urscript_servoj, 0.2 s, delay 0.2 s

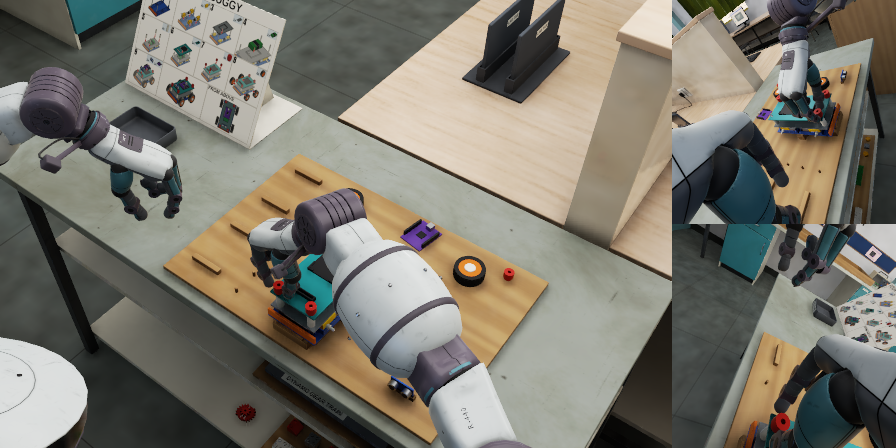R joints 137 37 -84 106 105 -62 -11, 703 45 889, -2 -1 -100, 18 98 -1, 11, tips 18 33 154, 28 75 156, 9 55 87. L joints 151 73 -86 120 105 -70 4, 641 263 982, 0 -1 -100, -70 72 0, 13, tips 22 -34 153, 23 -81 155, 9 -55 93. Torso joints 197. Base. Camera 111 -545 1905, 54 42 -72, 61 -79 0
servoj([2.3825, 0.6406, -1.4691, 1.8460, 1.8247, -1.0811, -0.1867]) # right
rq_move(231) # right
set_thumb([0.018, 0.033, 0.154]) # right
set_index([0.028, 0.075, 0.156]) # right
set_middle([0.009, 0.055, 0.087]) # right
servoj([2.6321, 1.2795, -1.5001, 2.0983, 1.8380, -1.2225, 0.0730]) # left
rq_move(227) # left
set_thumb([0.022, -0.034, 0.153]) # left
set_index([0.023, -0.081, 0.155]) # left
set_middle([0.009, -0.055, 0.093]) # left
set_torso([0.197])
set_base([0.000, 0.000, 0.0000])

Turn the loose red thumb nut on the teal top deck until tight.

servoj([2.3820, 0.6399, -1.4695, 1.8447, 1.8247, -1.0812, -0.1875]) # right
rq_move(255) # right
set_thumb([0.011, 0.047, 0.153]) # right
set_index([0.035, 0.060, 0.154]) # right
servoj([2.6313, 1.2789, -1.5006, 2.0970, 1.8379, -1.2221, 0.0722]) # left
rq_move(226) # left
set_base([0.000, 0.000, -0.0002])
